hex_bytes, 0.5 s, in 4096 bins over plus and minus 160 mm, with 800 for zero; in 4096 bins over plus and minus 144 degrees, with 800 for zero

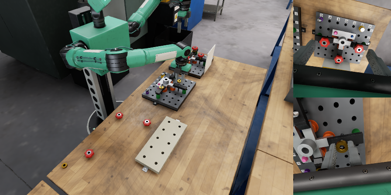R 175 710 926, 0 100 0, 84 0 -55, 24. L 232 538 1307, -1 100 0, 51 1 86, 110. Base. Camera 824, -3 67 74, 100 4 0

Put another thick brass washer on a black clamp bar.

7EF7FC811800800800FFF800800800800800800000800800800
